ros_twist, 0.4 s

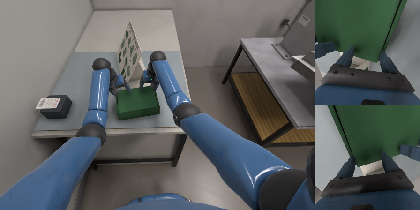R 710 -29 114, 10 25 -96, -10 97 24, 76. L 696 119 113, 13 -23 -96, -4 97 -24, 75. Base. Camera 103 -9 763, 59 -7 -80, -12 -99 0

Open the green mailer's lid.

right_twist: {linear: {x: -0.007, y: 0.001, z: 0.023}, angular: {x: 0.03, y: -0.19, z: 0.01}}
right_gripper: {position: 0.075}
left_twist: {linear: {x: -0.007, y: -0.001, z: 0.024}, angular: {x: 0.00, y: -0.20, z: 0.01}}
left_gripper: {position: 0.075}
cmd_vel: {linear: {x: 0.000, y: 0.000}, angular: {z: 0.000}}
